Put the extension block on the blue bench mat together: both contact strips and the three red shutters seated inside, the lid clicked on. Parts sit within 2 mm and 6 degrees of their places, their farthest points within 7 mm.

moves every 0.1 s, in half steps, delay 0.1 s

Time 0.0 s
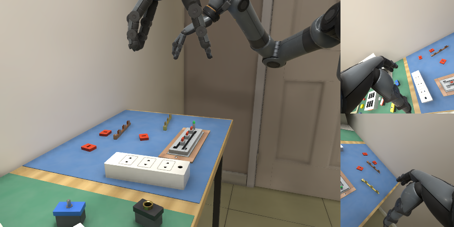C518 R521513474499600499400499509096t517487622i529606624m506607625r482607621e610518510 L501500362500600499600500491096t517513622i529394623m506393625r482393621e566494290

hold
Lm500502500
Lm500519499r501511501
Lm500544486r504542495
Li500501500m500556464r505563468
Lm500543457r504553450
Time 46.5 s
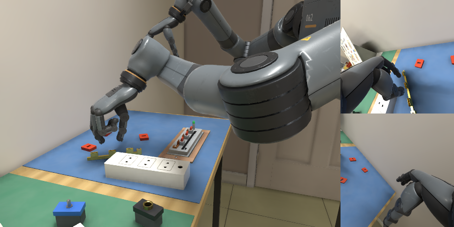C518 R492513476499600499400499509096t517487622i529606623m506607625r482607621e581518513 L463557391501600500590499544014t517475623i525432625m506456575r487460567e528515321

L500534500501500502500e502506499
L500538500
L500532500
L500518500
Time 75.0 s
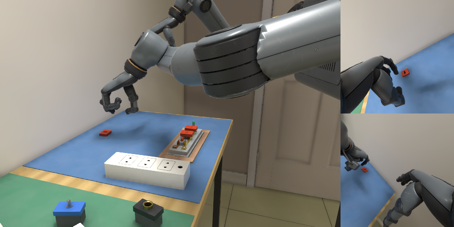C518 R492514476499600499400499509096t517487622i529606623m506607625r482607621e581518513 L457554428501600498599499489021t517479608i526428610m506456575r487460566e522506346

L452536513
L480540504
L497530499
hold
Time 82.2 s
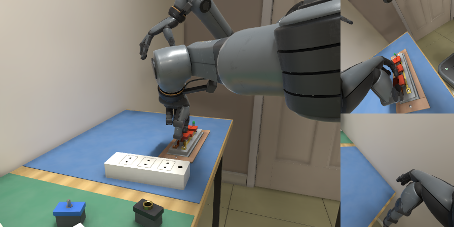C518 R492513476499600499400499509096t517487622i529606623m506607625r482607621e581518513 L507562402497600496487495401011t517473608i525437609m506455563r486458557e534502299

L500504500
L500508500
L500510500
L500508500
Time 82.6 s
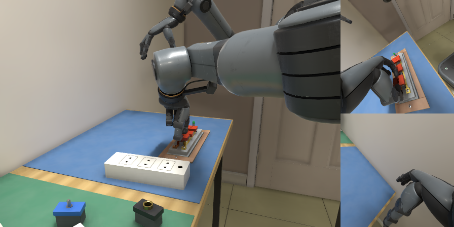C518 R492513476499600499400499509096t517487622i529606623m506607625r482607621e581518513 L507563402497600496487495401011t517473608i525437609m506455563r486458557e534502299

L500506500
L500506500
L500508500
hold
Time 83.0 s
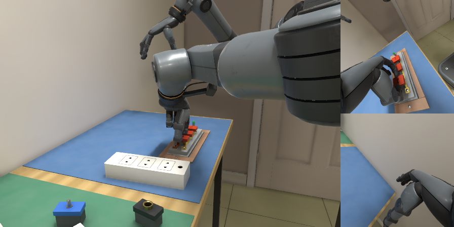C518 R492513476499600499400499509096t517487622i529606623m506607625r482607621e581518513 L507564402497600496487496401011t517473608i525437609m506455563r486458557e534503299

hold
L499496498501500497500
L501486497501502497500
L500484500502502499500
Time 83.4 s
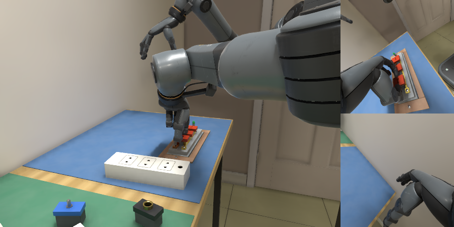C518 R492514476499600499400499509096t517487622i529606623m506607625r482607621e581518513 L507562402498600497486497401011t517473608i525437609m506455563r486458557e535502298

hold
L500500500
L500506500
L500508500t502496498i499508497r500499500
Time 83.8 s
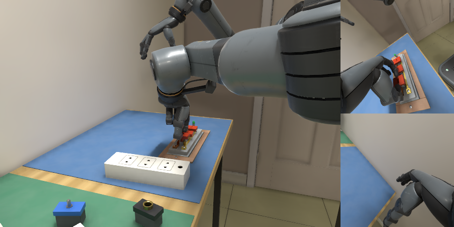C518 R492513476499600499400499509096t517487622i529606623m506607625r482607621e581518513 L507562402498600498486498401011t517473608i525437609m506455563r486458557e535502298

L500508500
L500508500
L500508500
L500506500
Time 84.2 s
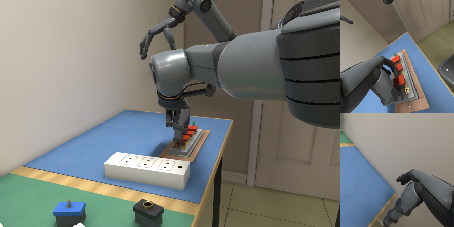C518 R492513476499600499400499509096t517487622i529606623m506607625r482607621e581518513 L507564402498600498486498401011t518473608i525437610m506455563r486457557e535503298

L502506499t501497499i500506497
Lt501498499m500501502r500501501
Lm500501503r500501502
hold
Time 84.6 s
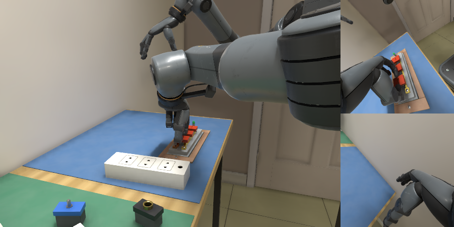C518 R492513476499600499400499509096t517487622i529606623m506607625r482607621e581518513 L507564402498600499486498401010t518474608i525437609m506456565r487458557e535503298

Lt500497498m500500502r500501502
Lt500498499i500504499
Lt500499500i500501500m500500499r500500499
L499504498t500501500i500499500m500500499
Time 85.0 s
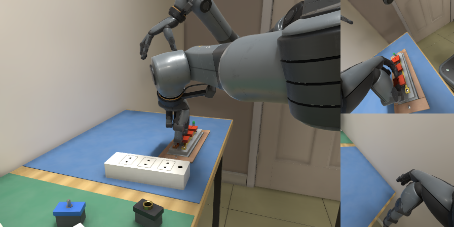C518 R492513476499600499400499509096t517487622i529606623m506607625r482607621e581518513 L507564402498600499486498401011t518474608i525437610m506456566r487458559e535503298

L499502498t500502500i500498500
L502500499t500502500i500497500
L502496499t500503500i500497500
L500490500t501505500i501492500m500500501r500500502
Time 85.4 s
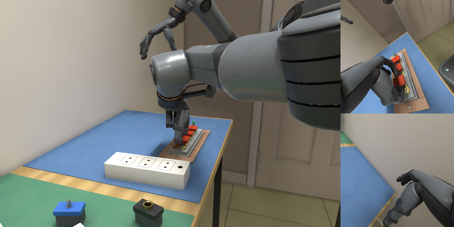C518 R492514476499600499400499509096t517487622i529606623m506607625r482607621e581518513 L507564402498600498486498401014t517476608i526435609m506456566r487458558e535503298

L500470500t500504500i501492500m500501505r500501505
L500454500t500502499i501495499m500500506r500502506
L500454500m500500506r500501505
L500464500m500500505r500501504
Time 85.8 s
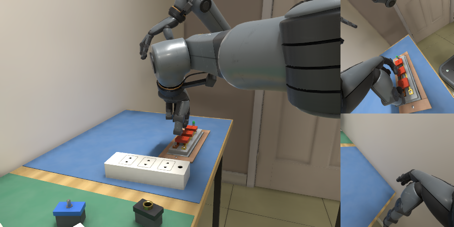C518 R492513476499600499400499509096t517487622i529606623m506607625r482607621e581518513 L507556402498600498486498401021t518480608i526428609m506456571r487460563e535500298

L500478500r500500503e497484499
Lm500500502
hold
hold
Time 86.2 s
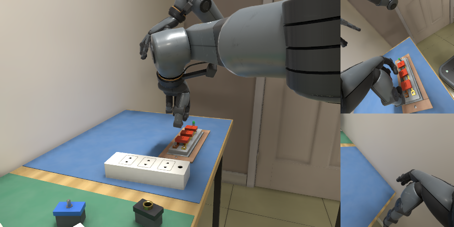C518 R492513476499600499400499509096t517487622i529606623m506607625r482607621e581518513 L507553402498600498486498401021t518479607i526428608m506456575r487460566e534498297

L491496486t499503500i500497500
L479490467t500509504i501491504
L463492442t499514511i501486512
L453498424502502499500t500514515i501488515
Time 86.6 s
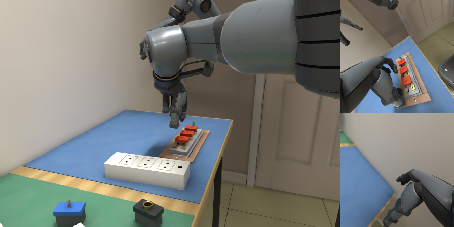C518 R492513477499600499400499509096t517487622i529606623m506607625r482607621e581518513 L502552396498600498486498401033t517487612i527419614m506456575r487460566e537496294

L447500416501502497500
L445500417t500505506
L447502418i500498502
L452504425501502497500i500498501e514492485
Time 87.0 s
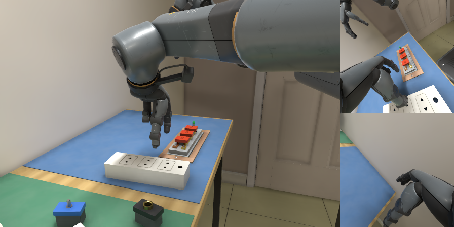C518 R492513476499600499400499509096t517487622i529606623m506607625r482607621e581518513 L491552378499600499485499401046t517497624i527412625m506456575r487460566e542495288

L466512446
L480516469
L492514488
hold
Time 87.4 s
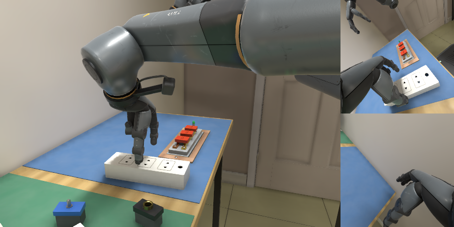C518 R492513476499600499400499509096t517487622i529606623m506607625r482607621e581518513 L486555370500600500484500401047t517497624i527410625m506456575r487460566e543495287

hold
hold
L502514499
L502530499
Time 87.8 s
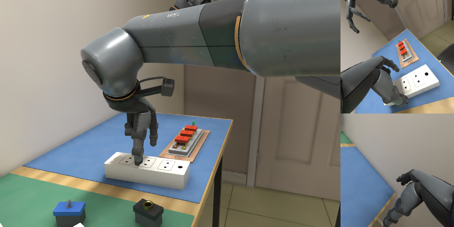C518 R492513476499600499400499509096t517487622i529606623m506607625r482607621e581518513 L486556370500600500484500401047t517497624i527410625m506456575r487460566e543495287

L502536499499500503500
L500534500
L500528500
L500524500
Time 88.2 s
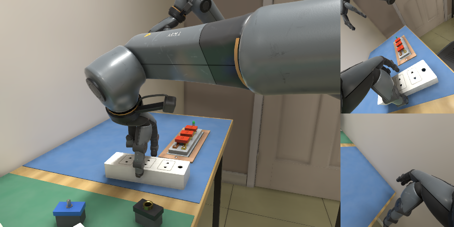C518 R492513476499600499400499509096t517487622i529606623m506607625r482607621e581518513 L486563370499600499484499401047t517497624i527410625m506456575r487460566e543499288

L500516500
hold
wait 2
Lt500497496i500505493
Lt500491489i499511486
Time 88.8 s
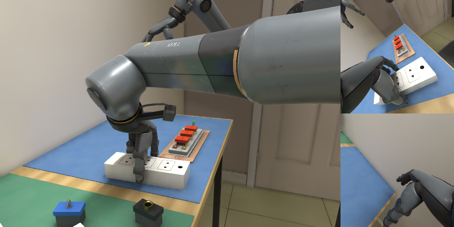C518 R492513476499600499400499509096t517487622i529606623m506607625r482607621e581518513 L486565370499600499484499401047t517497624i527410625m506456575r487460566e543500288

Lt500488488i499509491
Lt500490498i499507501m500500498r500500499
Lt501485501i499513503m500500497r500500497
Lt502480501i498523498
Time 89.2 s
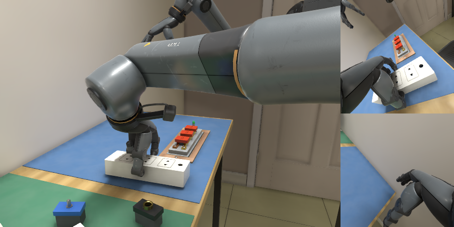C518 R492513476499600499400499509096t517487622i529606623m506607625r482607621e581518513 L486565370499600499484499401034t516488616i527418618m506456574r487460566e543499288

L502490499t502479497m500500497r500500497
L500474500t503478495i498521493m500500497r500500497
L501448504500498500500m500500497
L504426507500492500500m500500497r500500497e503464491
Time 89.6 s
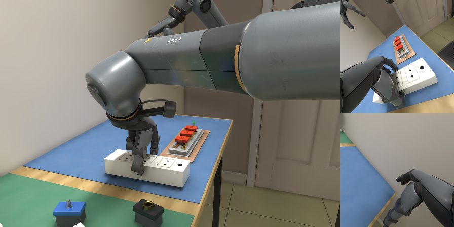C518 R492514476499600499400499509096t517487622i529606623m506607625r482607621e581518513 L486561370499600499484499401033t515488617i527420619m506456570r487460562e543497287

L511430515500484500500m500500497r500500497e508464487
L517452526502472499500e511474488
L521478533501464497500m500500497r500499498e510480491
L521494535499462498500
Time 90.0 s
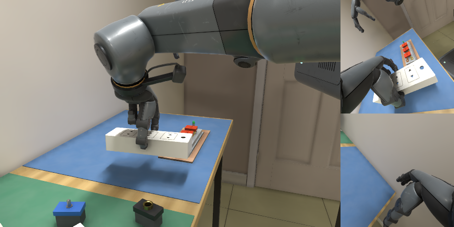C518 R492513476499600499400499509096t517487622i529606623m506607625r482607621e581517513 L489549374499600499500499400033t515488617i527420618m506456567r487460559e545491285

L521500535500462500500
L524498537500462500500t505478496m500499498r500499499
L524498537502462499500
L524500537503462501500
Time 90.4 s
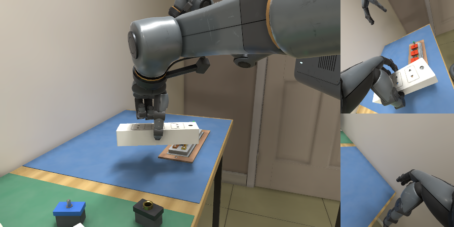C518 R492513476499600499400499509096t517487622i529606623m506607625r482607621e581518513 L493548382500600499528499404033t515488617i527421618m506456564r487458558e546490284

L523502535500462500500
L522498537500462500500
L522498537502460499500
L521500535503460501500
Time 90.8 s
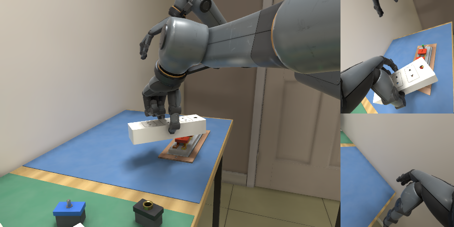C518 R492513476499600499400499509096t517487622i529606623m506607625r482607621e581518513 L498548389500600499553499415033t516488617i527421618m506455563r487458557e544495286

L521500535501462502500
L522500537500462500500
L522498537500462500500
L522498537500462500500
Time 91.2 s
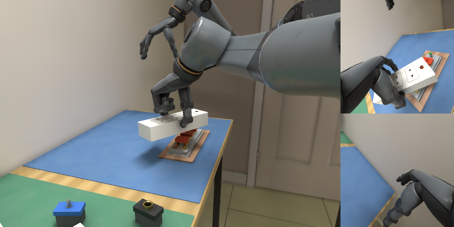C518 R492513476499600499400499509096t517487622i529606623m506607625r482607621e581518513 L503549397500600500575500434033t516488617i527421618m506455563r487458557e539503293

L522498537500462500500
L523500535500462500500
L523502535500462500500
L522504537500462500500e469524568
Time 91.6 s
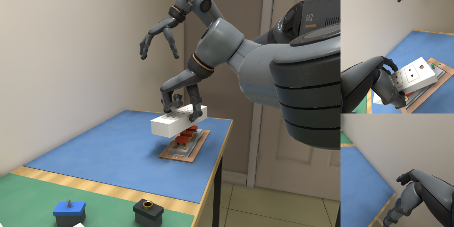C518 R492513476499600499400499509096t517487622i529606623m506607625r482607621e581518513 L508548405500600500591500458033t516488617i527421618m506455563r487458557e533510305

L518510532500468500500e475520562
L513522521498478501500e488520541
L507524510500488500500e498516520
hold
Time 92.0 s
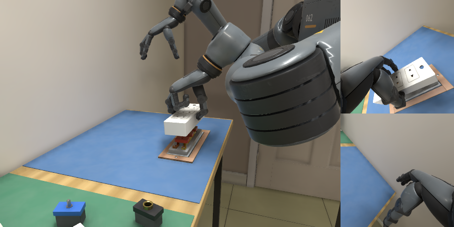C518 R492513477499600499400499509096t517487622i529606623m506607625r482607621e581518513 L511552411500600499598500478033t516488617i527421618m506455563r487458557e530514315

L502504499500500500500
Lt505478497r500499499
hold
L500502500501500504500
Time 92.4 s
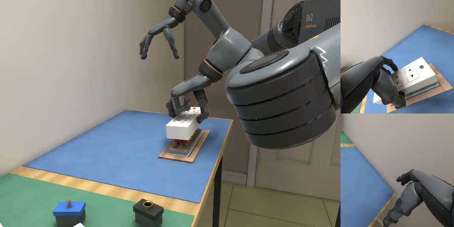C518 R492513476499600499400499509096t517487622i529606623m506607625r482607621e581518513 L511553411500600500598500479034t517488617i527421618m506455563r486457557e530515315

L500508500502498508500
L501516497503498510500
L502522499
L500524500
